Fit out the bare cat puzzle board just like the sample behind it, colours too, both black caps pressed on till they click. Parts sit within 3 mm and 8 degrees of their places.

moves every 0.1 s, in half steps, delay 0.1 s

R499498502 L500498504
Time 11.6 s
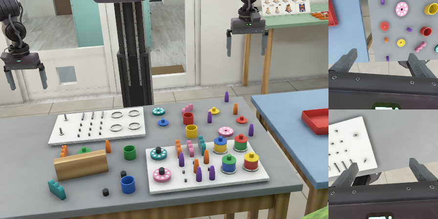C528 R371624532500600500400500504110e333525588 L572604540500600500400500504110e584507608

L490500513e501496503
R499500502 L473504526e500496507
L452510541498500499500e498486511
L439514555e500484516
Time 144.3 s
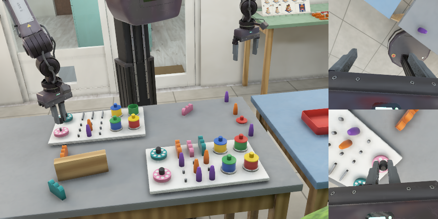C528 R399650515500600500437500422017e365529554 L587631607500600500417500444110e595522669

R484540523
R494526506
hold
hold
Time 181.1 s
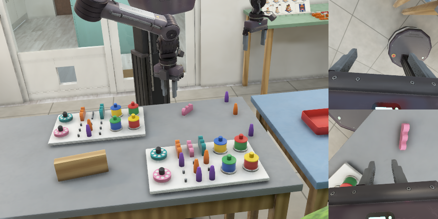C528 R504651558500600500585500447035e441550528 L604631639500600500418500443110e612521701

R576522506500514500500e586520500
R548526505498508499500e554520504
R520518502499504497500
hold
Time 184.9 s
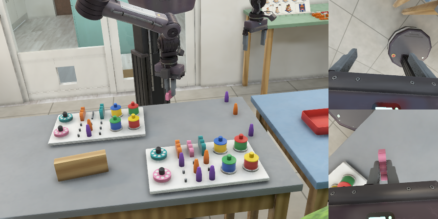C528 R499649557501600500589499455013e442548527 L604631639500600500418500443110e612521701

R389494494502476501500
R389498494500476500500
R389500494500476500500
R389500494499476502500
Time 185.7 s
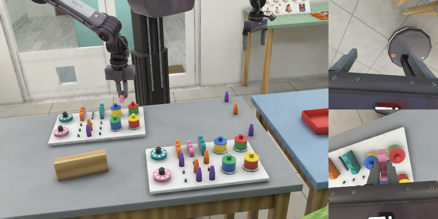C528 R451648554500600500599500490013e390539563 L604631639500600500418500443110e612521701

R391504495500478500500
R394510495500480500500
R407528496499484502500
R426546495499486502500e498492515
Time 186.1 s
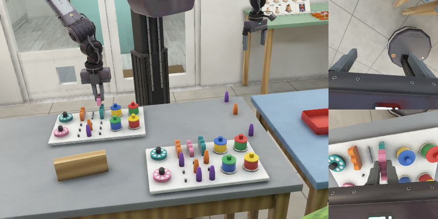C528 R427650552500600500600500505013e382534587 L604631639500600500418500443110e612522701

R458554496
R487550499
R499530502
hold
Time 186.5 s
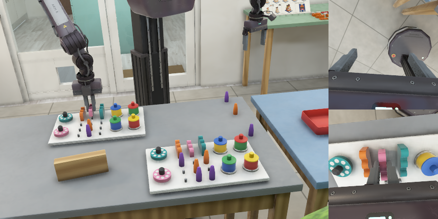C528 R420661552500600501600500510013e382534585 L604631639500600500418500443110e612522701

hold
hold
hold
hold
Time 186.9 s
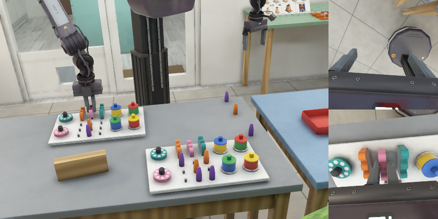C528 R420661552500600500600500510013e383535584 L604631639500600500418500443110e612521701

hold
R502500501
hold
hold
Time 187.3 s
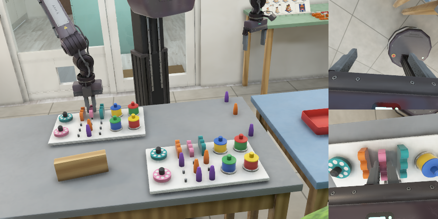C528 R420661552500600500600500510013e383535584 L604631639500600500418500443110e612522701

hold
Re501496494
R499502502
R500506504e504494486
R500508504e506494478
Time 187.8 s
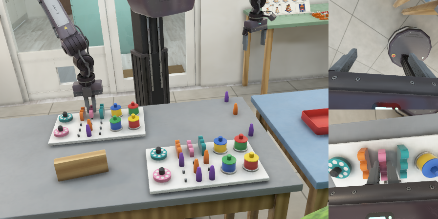C528 R420662552500600500600500510013e383534582 L604631639500600500418500443110e612522701

R499508502e507494476
R499508502e506496483
R500510500e505498484
R500510500e505498484
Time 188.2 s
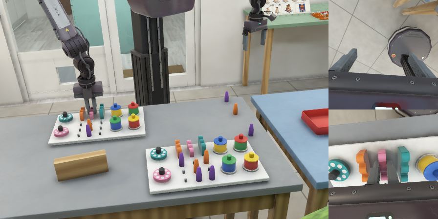C528 R420664552500600500600500510013e384533578 L604631639500600500418500443110e612522701

R500506500e506500483
R500502500
hold
hold
R499500502
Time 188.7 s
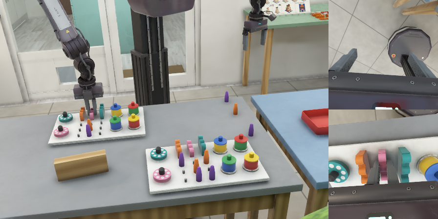C528 R420665552500600500600500510013e385533576 L604631639500600500418500443110e612522701

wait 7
R499500502500500500515
hold
hold
hold
hold
hold
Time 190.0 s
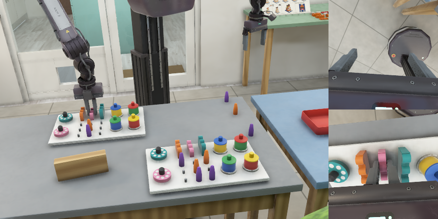C528 R420665552500600500600500510023e385533576 L604631639500600500418500443110e612522701

hold
R500484500
R500460500
R514444504
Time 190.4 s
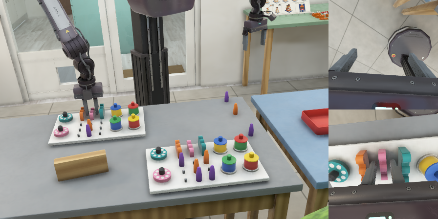C528 R420664552500600500600500510028e385532577 L604631639500600500418500443110e612522701

R536438503500504500503
R563450500500510500500
R587472499500514500505e508524463
R603488499500516500500e521536431
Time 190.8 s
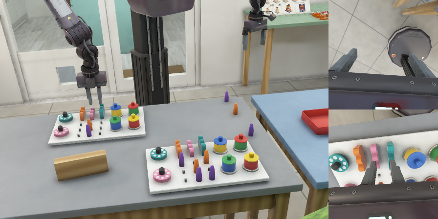C528 R428652552500600500600500506030e383529582 L604631639500600500418500443110e612522701

R605494500500516500500e533538410
R603496499500516500500
R602498501500518500504
R604500502501520498500
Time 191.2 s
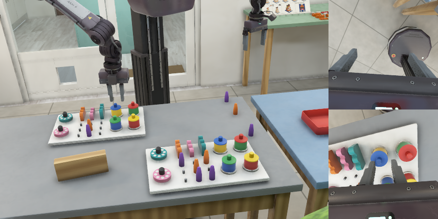C528 R450650551500600500600500494033e390537564 L604631639500600500418500443110e612522701

R604500502501520498500
R603498499500520500500
R602498501500522500500
R602498501500522500500
